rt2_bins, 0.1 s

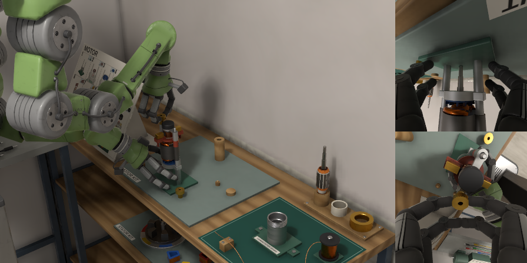R 429 -7 202, -7 14 -99, -88 -47 0, 18, tips 19 -17 130, 18 17 129, -18 6 124, -18 -6 125. L 429 -51 42, 66 -35 -66, 47 88 0, 93, tips 19 54 147, 18 -55 146, -18 -54 147, -18 54 147. Base. Camera -329 -1300 927, 51 73 -46, 81 -59 -5

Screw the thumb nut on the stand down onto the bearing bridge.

0 131 128 128 128 128 87 248 128 127 129 128 130 130 128 130 129 128 126 129 128 128 128 128 128 128 63 127 127 129 128 128 128 128 128 128 128 128 128 128 128 128
